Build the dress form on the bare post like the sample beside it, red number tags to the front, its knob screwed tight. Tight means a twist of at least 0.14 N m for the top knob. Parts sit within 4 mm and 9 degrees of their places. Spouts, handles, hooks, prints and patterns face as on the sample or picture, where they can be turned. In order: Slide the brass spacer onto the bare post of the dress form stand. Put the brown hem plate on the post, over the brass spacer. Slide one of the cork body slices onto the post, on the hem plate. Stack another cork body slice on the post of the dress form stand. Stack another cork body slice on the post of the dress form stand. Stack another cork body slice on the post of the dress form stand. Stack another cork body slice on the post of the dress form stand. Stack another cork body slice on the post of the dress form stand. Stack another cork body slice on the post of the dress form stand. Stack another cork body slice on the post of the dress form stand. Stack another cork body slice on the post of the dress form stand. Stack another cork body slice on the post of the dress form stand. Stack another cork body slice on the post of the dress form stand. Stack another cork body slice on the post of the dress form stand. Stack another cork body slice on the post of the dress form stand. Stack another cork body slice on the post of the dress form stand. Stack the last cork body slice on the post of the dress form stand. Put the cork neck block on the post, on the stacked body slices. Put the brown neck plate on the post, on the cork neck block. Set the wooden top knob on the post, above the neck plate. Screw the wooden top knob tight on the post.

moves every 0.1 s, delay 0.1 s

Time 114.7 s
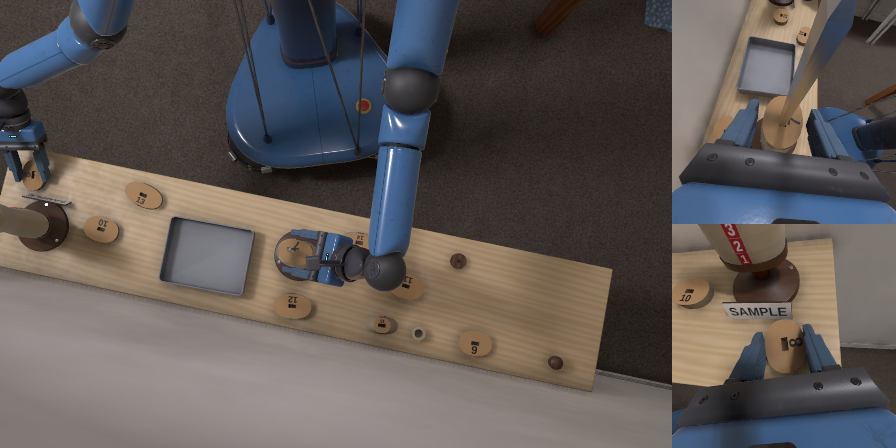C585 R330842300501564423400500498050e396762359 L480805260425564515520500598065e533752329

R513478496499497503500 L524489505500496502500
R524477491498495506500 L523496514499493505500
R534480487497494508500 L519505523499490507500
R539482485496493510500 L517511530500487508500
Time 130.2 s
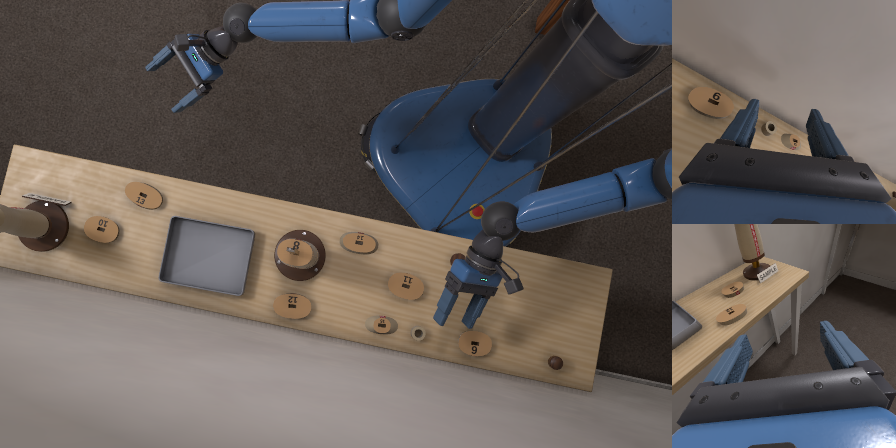C585 R409818347424548455445491583092e531768369 L563813224471540413413451506065e654764295

R517524532502499487500 L520515495505482498500
R513516522501499491500 L517516494505482497500
R508508512501499495500 L514517493506483497500
R503503504 L511517492506483497500
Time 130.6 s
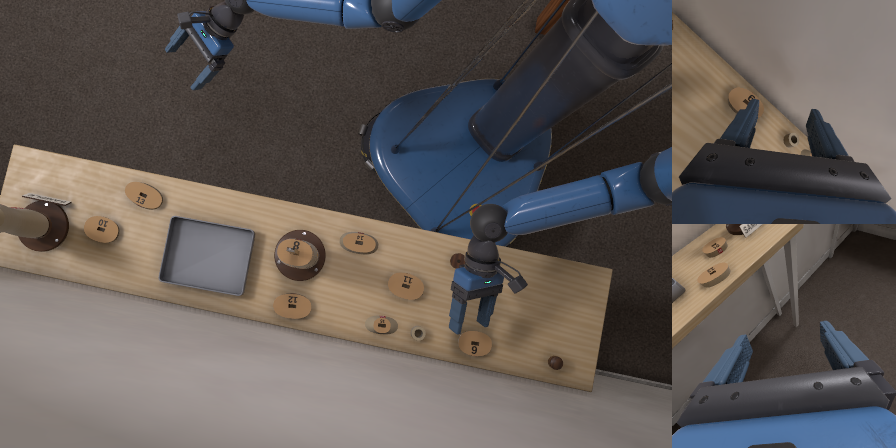C585 R416829361436563455442499581092e528767372 L572820222496547412414454480065e648766293

R500501500500500499500 L509516491506483497500
L507516491506483497500
L506515492506483496500
L505513492507483496500
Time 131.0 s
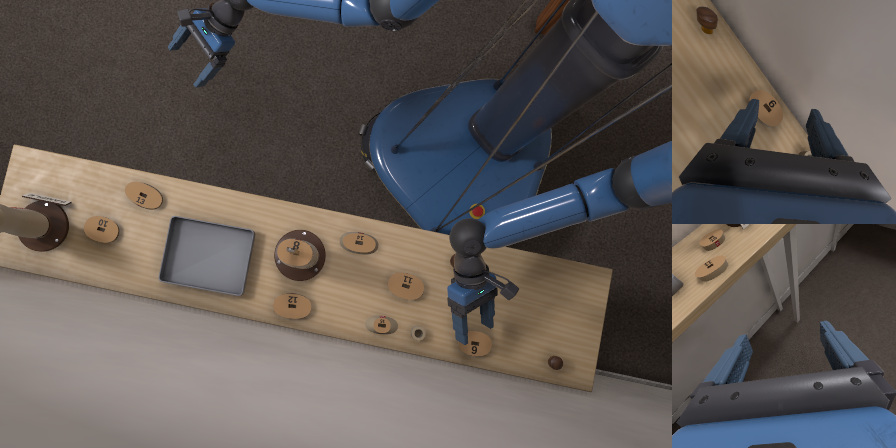C585 R417830362438564455441500581092e528767372 L577827218520555419420461454065e636769291

L504511493507483497500
L504509494507483497500
L504507494507484497500
L504505495507484496500
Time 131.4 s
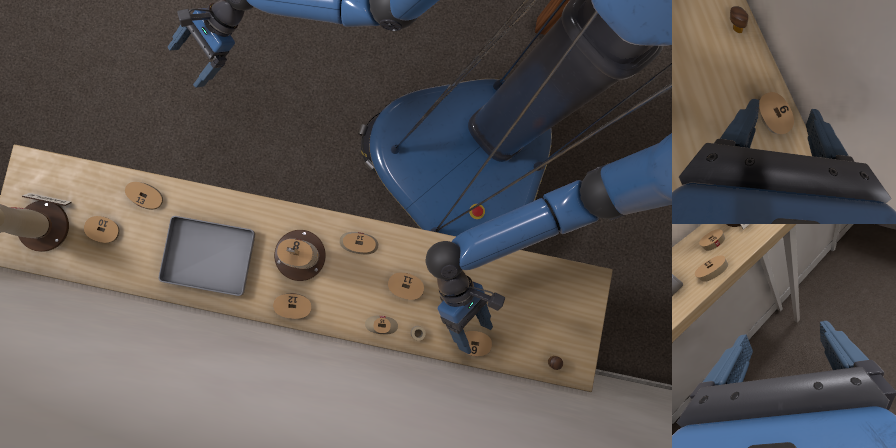C585 R417830362438564455441500581092e528767372 L579832215542561433434470431065e622770286

L503503496507483496500
L502500496507483496500
L502498496508484496500
L502496496508484497500
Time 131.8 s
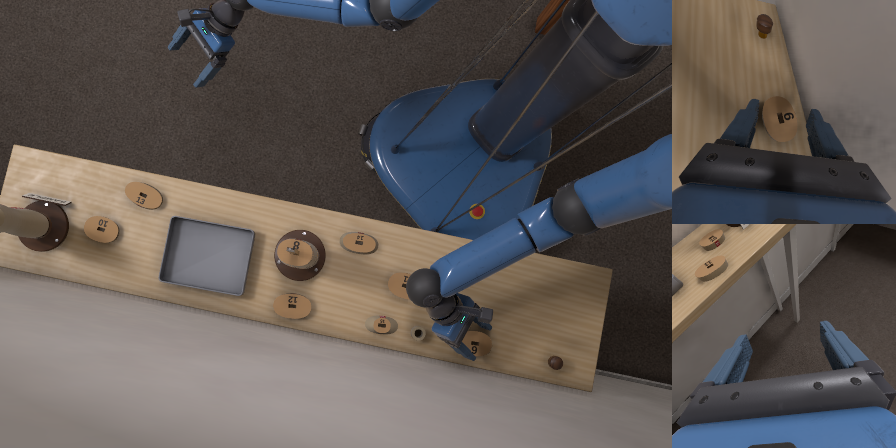C585 R417830362438564455441500581092e528767372 L580834213558564450449481416065e609769279

L501494497508485497500
L500492497507486496500
L500491497506488497500
L500493498505491498500
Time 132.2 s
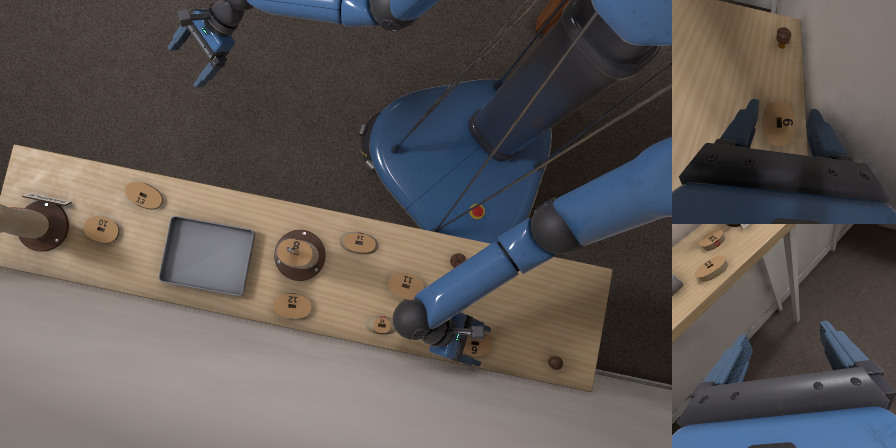C585 R417830362438564455441500581092e528767372 L581832212572565476472495404065e599766270

L500496500503495499500
L500498500
hold
hold
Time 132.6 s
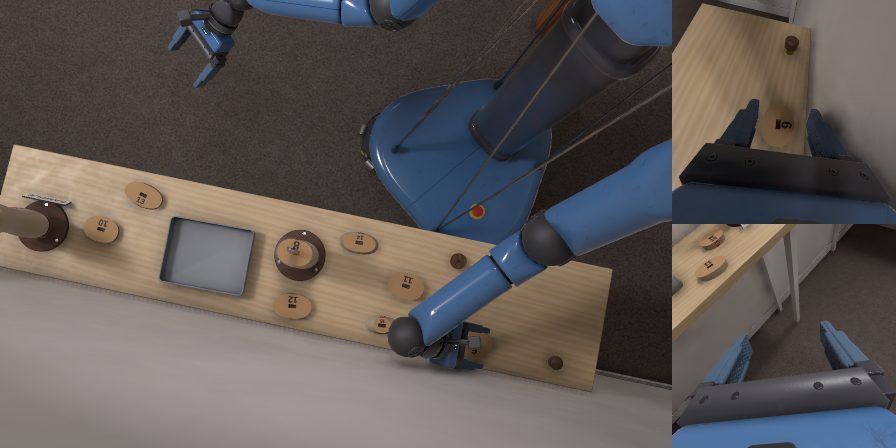C585 R417830362438564455441500581092e528767372 L581830211575564486481500402065e596764266

L502505500
L503512500
L504519500
L504522500
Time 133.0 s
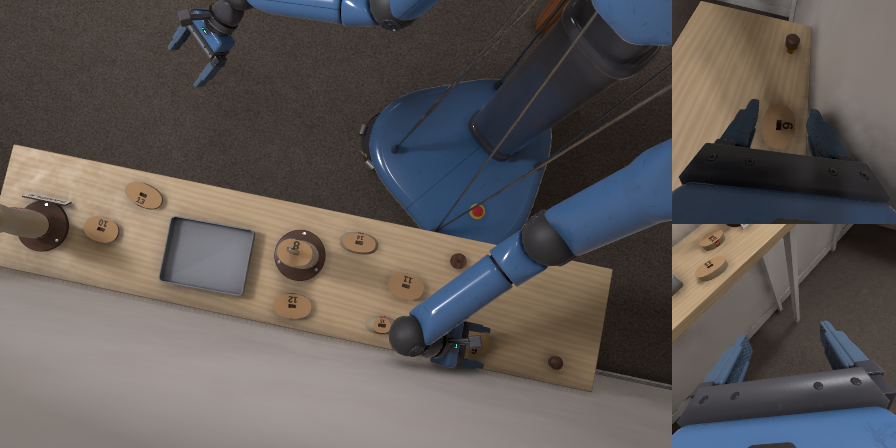C585 R417830362438564455441500581092e528767372 L581831211575564485481500402065e595764265

L503519501
L501514500
L500510500
L500507500
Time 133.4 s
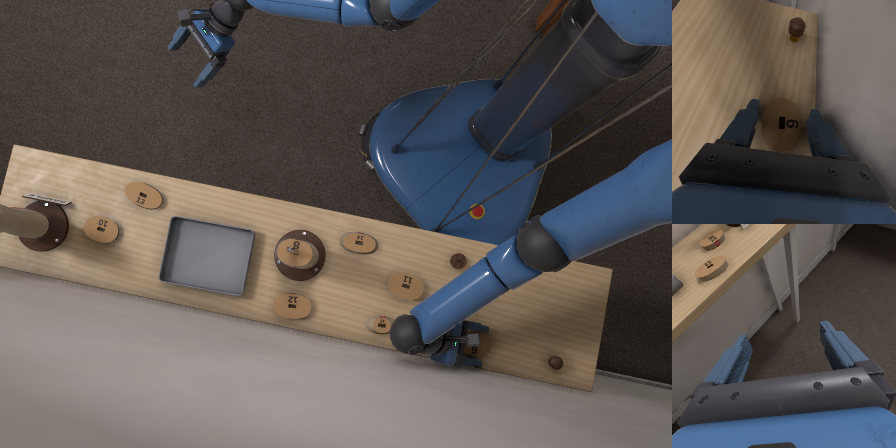C585 R417830362438564455441500581092e528767372 L583840211575564485481500402065e592762263

L500504500
hold
hold
L501500500500500500471
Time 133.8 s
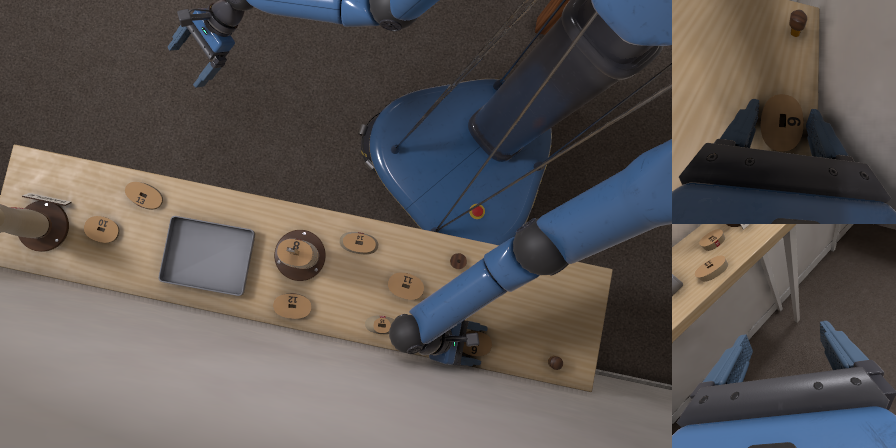C585 R417830362438564455441500581092e528767372 L583843211575564485481500402065e591761262

hold
hold
hold
hold
hold
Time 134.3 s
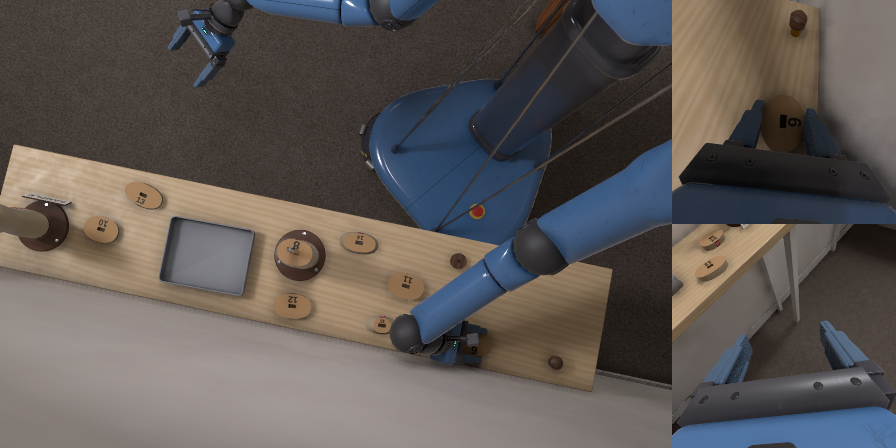C585 R417830362438564455441500581092e528767372 L583843211575564485481500402054e591761262

hold
hold
L500493500
L499486501500501500500
L500485503498503501500
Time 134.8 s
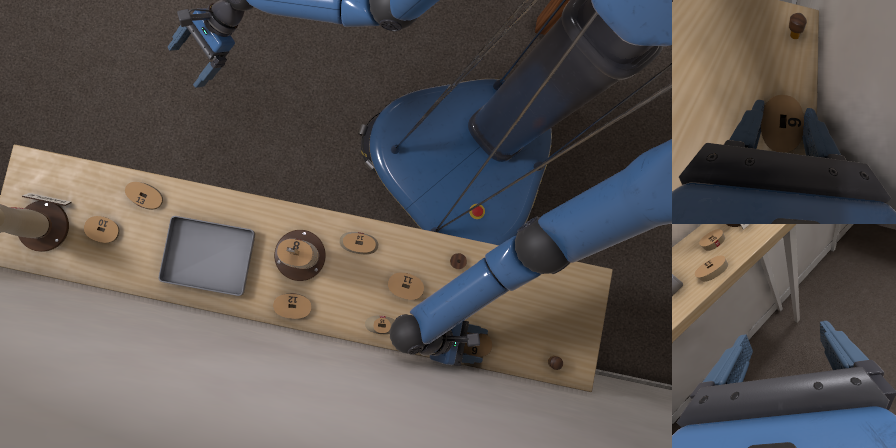C585 R417830362438564455441500581092e528767372 L583842211575564485481500402052e592762262

L501488505495505503500
L501495508492508505500
L501502511489510507500
L501503512488511508500
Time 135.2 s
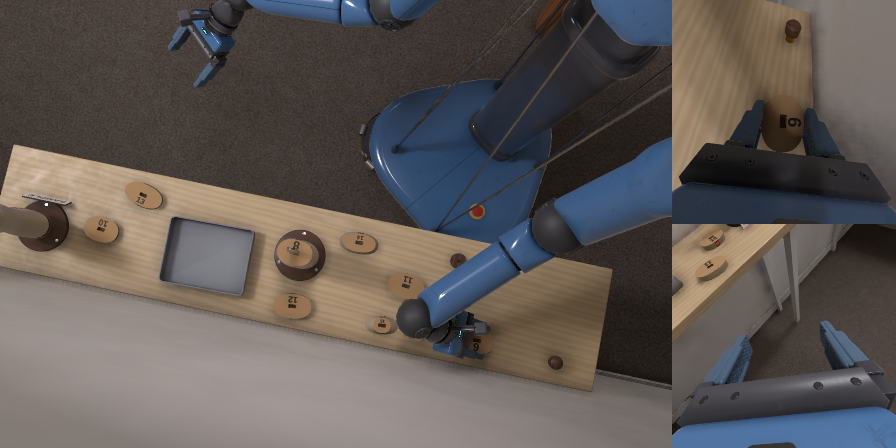C585 R417830362438564455441500581092e528767372 L583837214569567472472490405052e601766271

L500500510489512508500
L498495507490513509500
L495492505490513509500
L492489503491513509500
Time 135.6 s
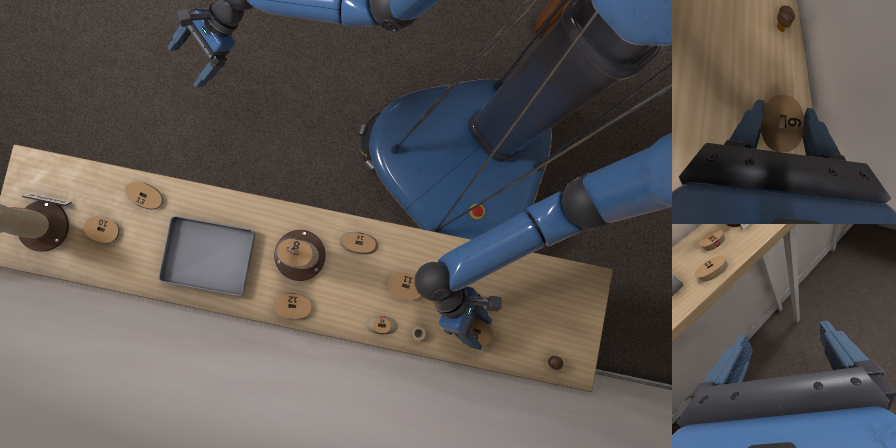C585 R417830362438564455441500581092e528767372 L582836218553568449458470415052e616770283

L489486501491513509500
L486483499491514508500
L483481498491514508500
L479479497491514508500
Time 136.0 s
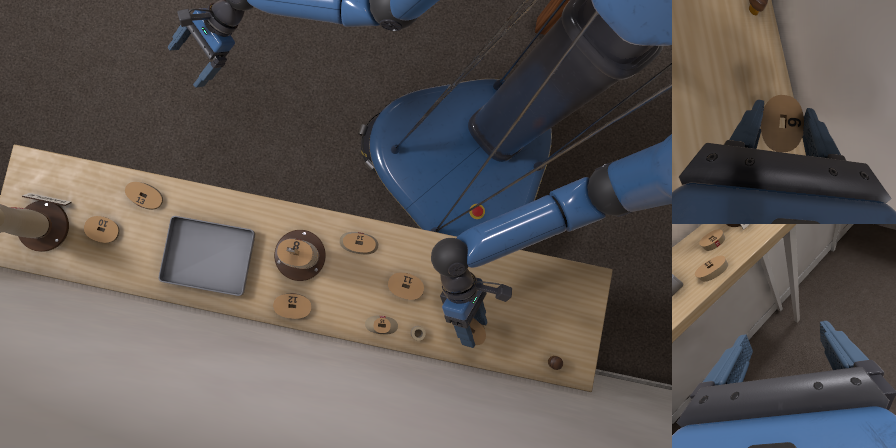C585 R417830362438564455441500581092e528767372 L577830218534566433448455428052e627770289

L476477496491515508500
L474475496492515507500
L473474497492515507500
L472473499491515507500
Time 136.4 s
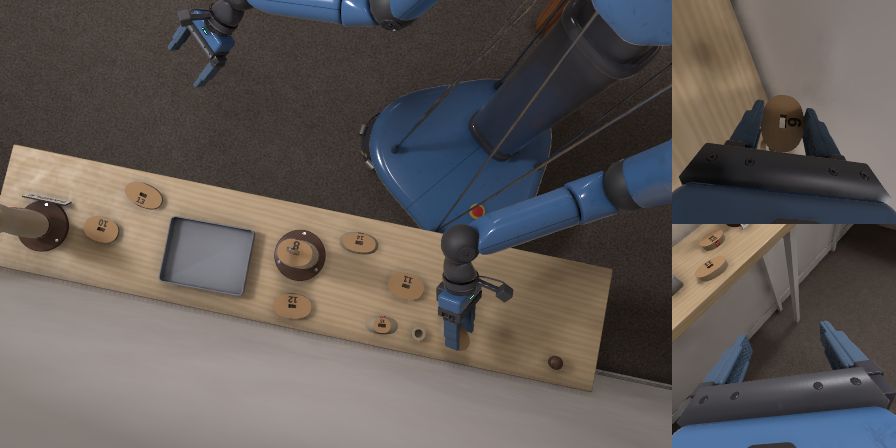C585 R417830362438564455441500581092e528767372 L567820217511559420440440448052e634769291

L471472500490515506500
L471470502491515506500
L472468505491516506500
L474467507490515506500
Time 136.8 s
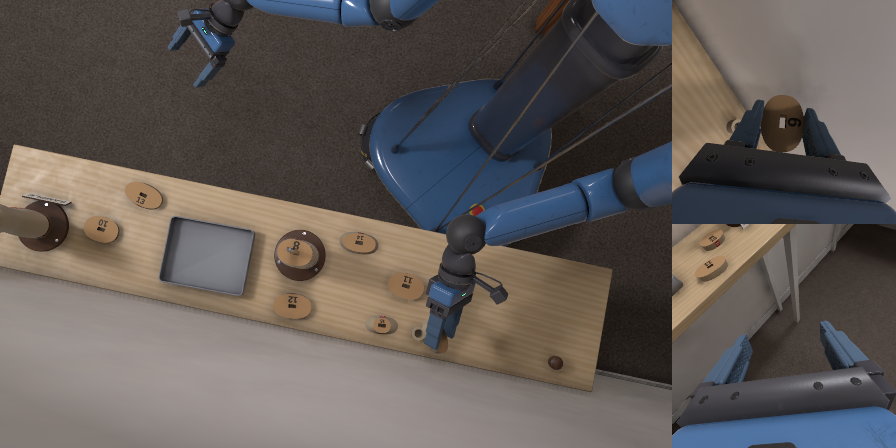C585 R417830362438564455441500581092e528767372 L553806217483546413437427474052e638768291

L475466509490515506500
L475466512490515505500
L476465514490515505500
L478464516490515505500
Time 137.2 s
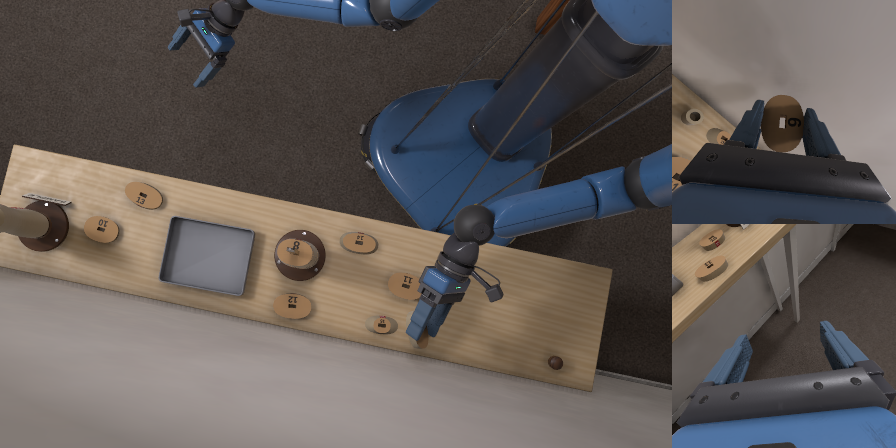C585 R417830362438564455441500581092e528767372 L541791221460530413440420500052e642768291

L480463517490515505500
L481463520489515505500
L482463522489515505500
L484463524489514505500
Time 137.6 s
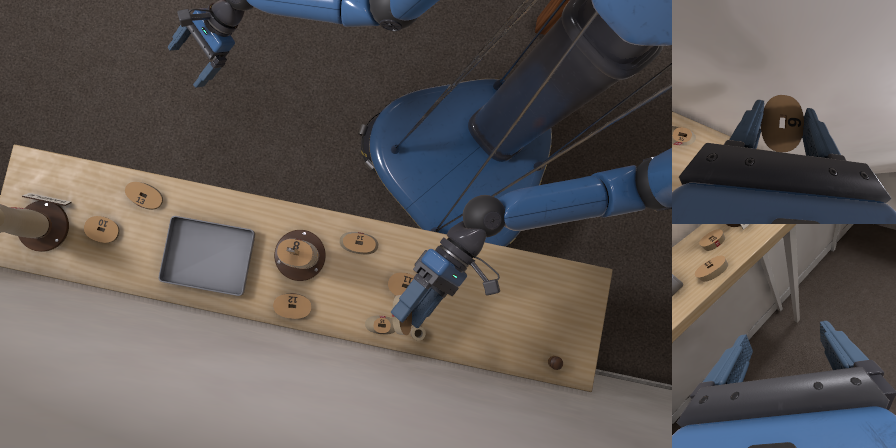C585 R417830362438564455441500581092e528767372 L532775229440513421448418526052e646767291

L485463525489514504500
L486464527488515504500
L487465527488515505500
L485467528489514505500
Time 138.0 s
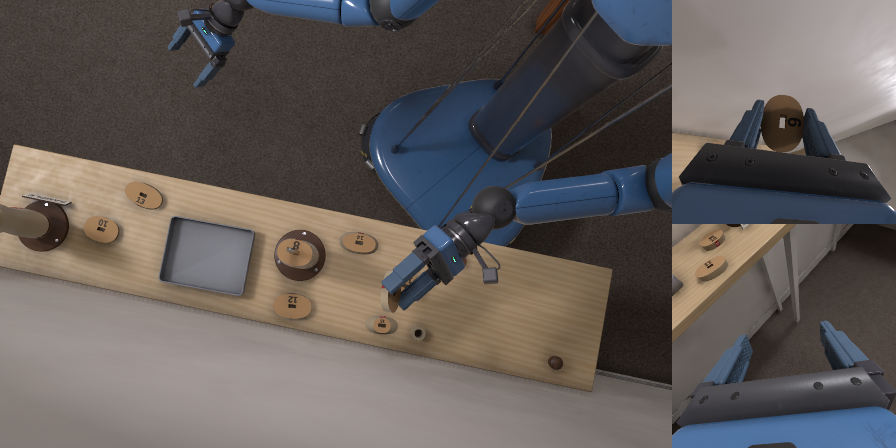C585 R417830362438564455441500581092e528767372 L526759241424497436461422550052e649766290

L483469527489514505500
L481471527488514504500
L480474527488514504500
L478477526488514504500
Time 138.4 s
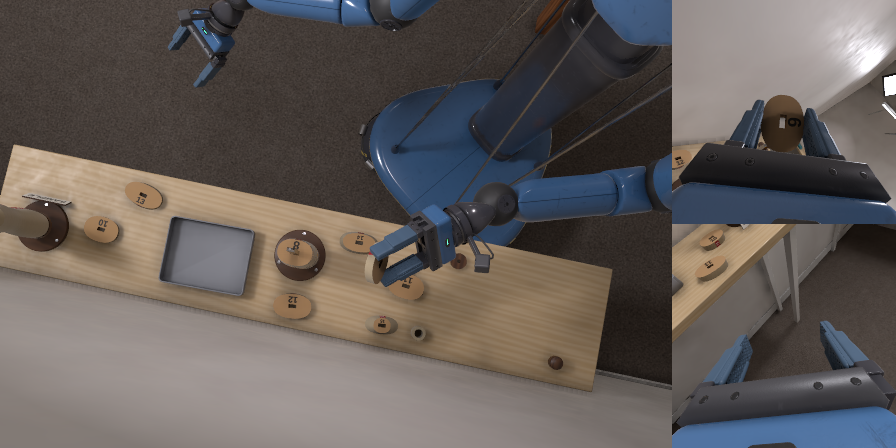C585 R417830362438564455441500581092e528767372 L518746253413482455479431569052e648766290

L475480525488514504500
L473484523488514503500
L471486522488514502500
L469489520488514501500
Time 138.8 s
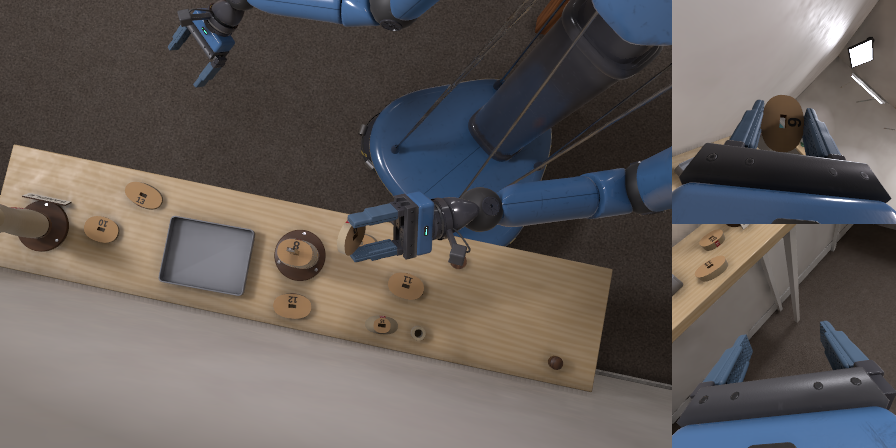C585 R417830362438564455441500581092e528767372 L506737263407471479498445583052e640768289

L468493517488514500500
L468497515487514498500
L469499513487514497500
L471500510488513496500
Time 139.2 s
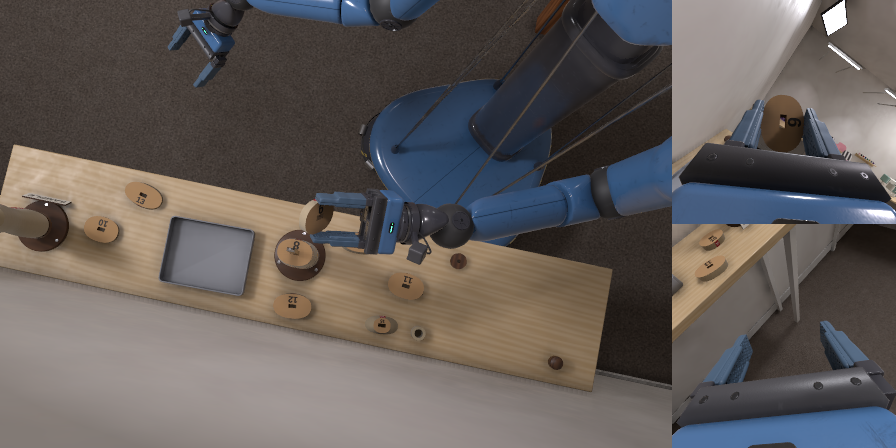C585 R417830362438564455441500581092e528767372 L492735271405471505516462591052e625770287

L473501508488513496500
L474503506487513495500
L476504503487512493500
L479506500488511492500
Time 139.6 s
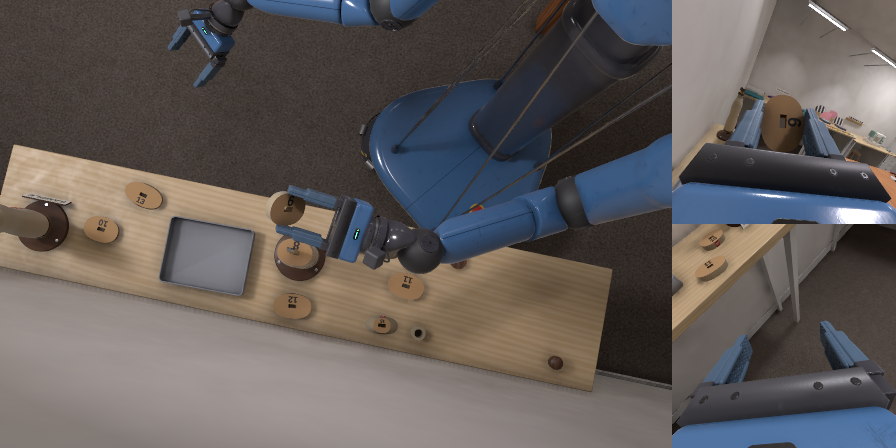C585 R417830362438564455441500581092e528767372 L480735274406481528532477592052e610769282

L482507497488511491500
L485507494489511491500
L488507492490510491500
L491506493492507493500
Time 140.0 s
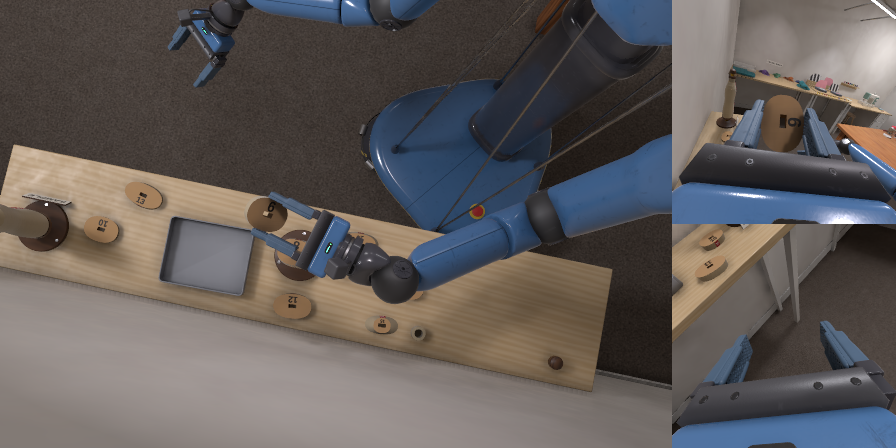C585 R417830362438564455441500581092e528767372 L472739272411499545545487588052e595766275

L495503494495504495500
L499501497497502497500
hold
L500499500
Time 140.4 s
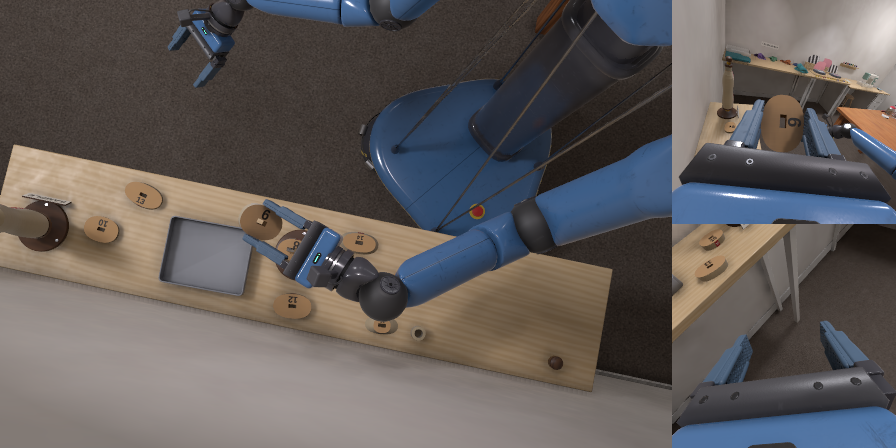C585 R417830362438564455441500581092e528767372 L470740269414508550549490586052e589763271

hold
B500499501
B501494506
B502486516
B504477528
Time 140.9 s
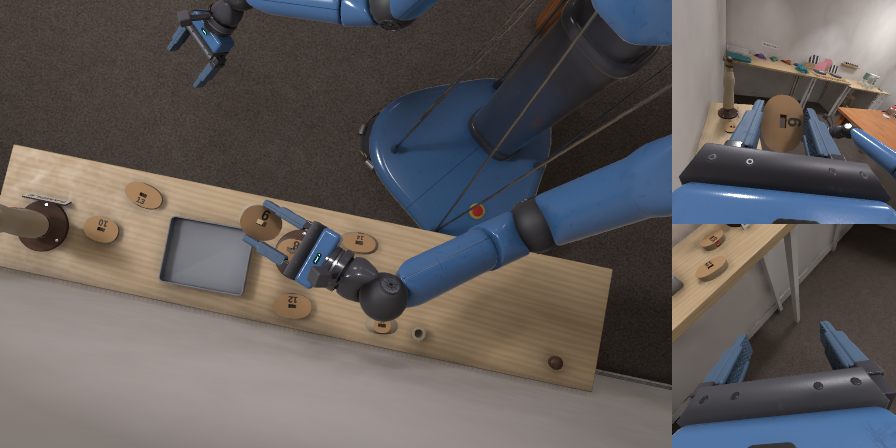C585 R416829361438564455441500581092e527767372 L470740269414508550549490587052e589763272

B507468539
R498502502 B509460549
B510453558
B512449564
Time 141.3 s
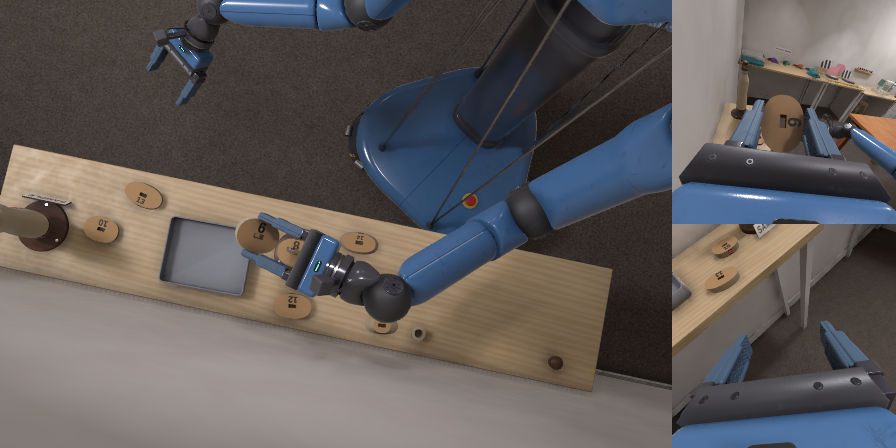C585 R407829351443564449434500575092e513767372 L469740264409508541541491591052e586763279

B513445569
B514443572
B514443572
B514444571
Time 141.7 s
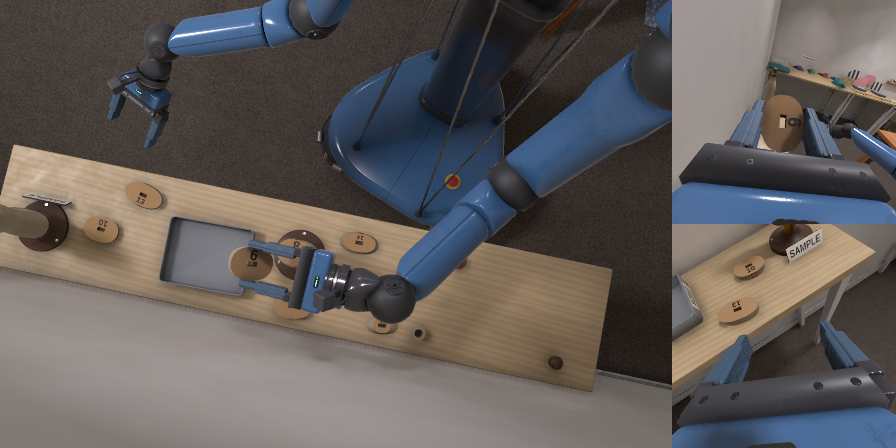C585 R386829321456564437418500558092e488767366 L466740251402508520519491598052e578763290

B513446568
B511450563
B510456556
B508462548
